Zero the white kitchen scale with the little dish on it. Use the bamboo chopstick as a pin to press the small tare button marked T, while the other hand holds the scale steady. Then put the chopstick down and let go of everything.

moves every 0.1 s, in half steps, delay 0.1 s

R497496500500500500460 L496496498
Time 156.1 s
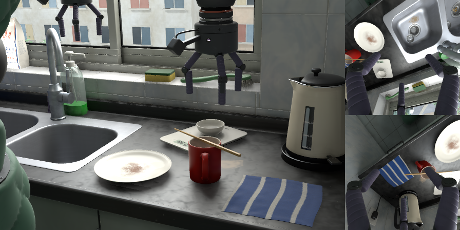C518 R521564470500600500409500542102e480452411 L437546564500600500409500543102e375466504

R498500504501494499460
R501508513504484496460
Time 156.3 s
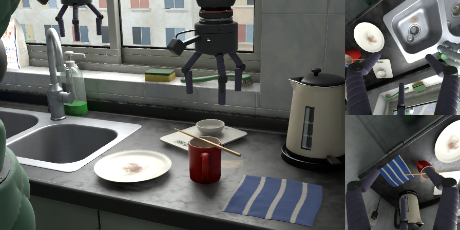C518 R521565470500600500409500542102e480453412 L437546564500600500409500542102e375466504

R503516524507472493500
R504524531510464491500
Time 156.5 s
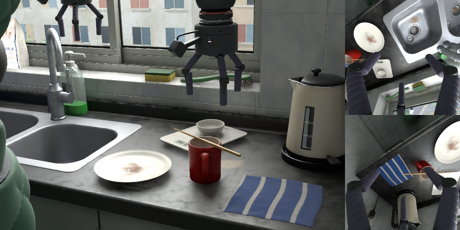C518 R522566472501600501407500537100e480453412 L437546564500600500409500542102e375466504

R506528533512458489460
R506530533512456489473
